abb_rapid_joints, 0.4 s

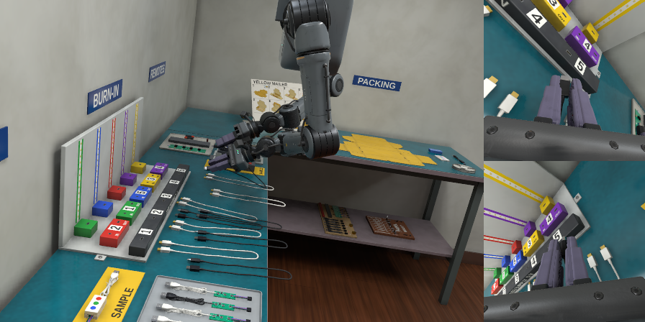R joints -43 29 -41 120 38 -9 -131, 255 -142 128, 85 16 -50, -22 -76 -61, 10. L joints -18 8 -72 90 68 -12 -134, 261 -16 78, 86 -4 -50, 28 -79 54, 15. Torso joints 589. Base. Camera 150 1560 605, 1 -95 -30, -99 -5 14
T_ROB_R: MoveAbsJ [-42.7,28.9,-40.8,120.1,37.6,-9.0,-130.9], vmax, fine, tool0;
T_ROB_R: g_MoveTo 10.5;
T_ROB_L: MoveAbsJ [-17.6,7.8,-72.3,90.2,68.2,-12.3,-134.4], vmax, fine, tool0;
T_ROB_L: g_MoveTo 14.7;
Set_torso [589.2];
Set_base [0.0,0.0,0.0];

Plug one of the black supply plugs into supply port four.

T_ROB_R: MoveAbsJ [-37.9,15.8,-35.1,119.2,29.1,-16.3,-87.2], vmax, fine, tool0;
T_ROB_R: g_MoveTo 0.2;
T_ROB_L: MoveAbsJ [-23.1,10.8,-62.3,104.7,61.4,-17.7,-97.8], vmax, fine, tool0;
T_ROB_L: g_MoveTo 0.2;
Set_base [-0.1,0.0,0.0];
